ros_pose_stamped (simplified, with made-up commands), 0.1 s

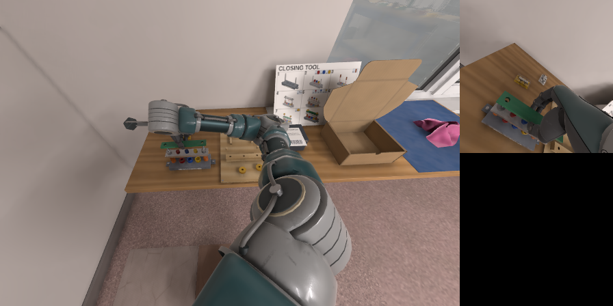R 481 -305 138, 0 1 -100, 64 -77 -1, 23, tips 15 27 124, 24 64 126, 7 65 125, -10 43 55, -22 41 51. Base. Head -54 50. Camera 86 -87 570, 39 -50 -77, -80 -59 -2
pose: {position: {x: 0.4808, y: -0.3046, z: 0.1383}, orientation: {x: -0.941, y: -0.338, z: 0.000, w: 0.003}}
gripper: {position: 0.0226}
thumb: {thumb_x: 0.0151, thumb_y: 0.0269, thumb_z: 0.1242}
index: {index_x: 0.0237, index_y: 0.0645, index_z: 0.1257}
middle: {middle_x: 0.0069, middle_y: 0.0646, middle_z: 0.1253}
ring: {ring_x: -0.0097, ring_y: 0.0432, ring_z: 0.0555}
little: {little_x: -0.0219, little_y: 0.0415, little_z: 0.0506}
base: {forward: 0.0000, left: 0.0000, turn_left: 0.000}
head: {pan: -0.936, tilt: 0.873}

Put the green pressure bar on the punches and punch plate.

pose: {position: {x: 0.4799, y: -0.3043, z: 0.1276}, orientation: {x: -0.941, y: -0.338, z: -0.013, w: 0.002}}
gripper: {position: 0.0080}
thumb: {thumb_x: 0.0169, thumb_y: 0.0465, thumb_z: 0.1181}
index: {index_x: 0.0220, index_y: 0.0535, index_z: 0.1225}
middle: {middle_x: 0.0062, middle_y: 0.0540, middle_z: 0.1212}
ring: {ring_x: -0.0099, ring_y: 0.0426, ring_z: 0.0556}
little: {little_x: -0.0216, little_y: 0.0415, little_z: 0.0506}
base: {forward: -0.0003, left: 0.0003, turn_left: 0.001}
